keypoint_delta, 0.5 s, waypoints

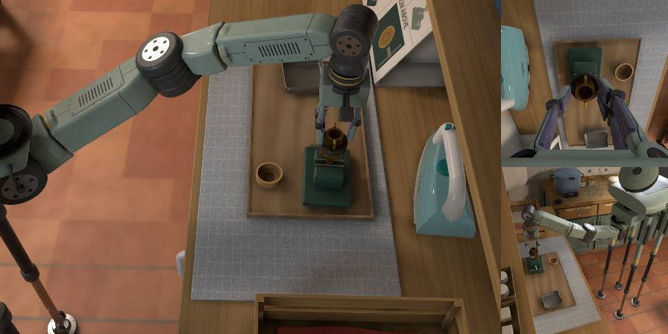R 177 931 804, 0 100 0, -100 0 6, 46. Base. Camera 1101, 1 79 61, 100 -1 0

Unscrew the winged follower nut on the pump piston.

R499507500481501502523501499 B500500500
